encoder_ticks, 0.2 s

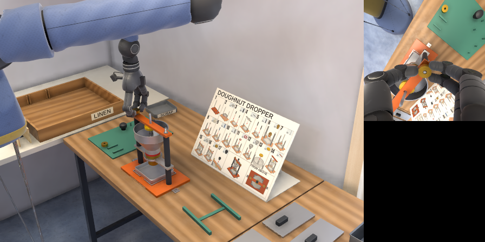R joints 97 30 -112 120 -72 -4 149, 612 -94 243, 0 -2 -100, 87 49 -1, 21, tips 0 -24 159, 15 19 160, -15 20 160. Torso joints 888. Base. Camera -269 -1366 1036, 58 66 -48, 74 -67 -3
3153,2391,778,3417,1224,2003,3748,21,0,-24,159,15,19,160,-15,20,160,888,0,0,2048

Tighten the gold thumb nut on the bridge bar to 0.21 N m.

3162,2386,766,3416,1232,2007,3481,27,0,-27,159,15,21,159,-15,24,160,888,0,0,2048
